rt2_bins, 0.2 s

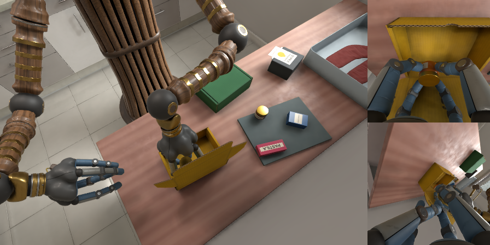R 718 -276 955, 9 74 -67, 8 66 74, 0, tips 0 27 160, 32 5 190, -1 35 190, -32 4 189. L 770 -32 892, 33 1 -94, -69 68 -24, 47, tips 0 34 178, 33 0 178, 0 -33 178, -34 0 178. Base. Camera 960 -72 1575, -44 14 -89, 43 90 -8

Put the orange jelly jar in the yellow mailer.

0 128 128 128 128 128 128 255 128 128 128 128 128 128 128 129 129 128 128 128 133 128 108 128 128 128 213 128 128 128 128 128 128 128 128 128 128 128 128 128 128 128
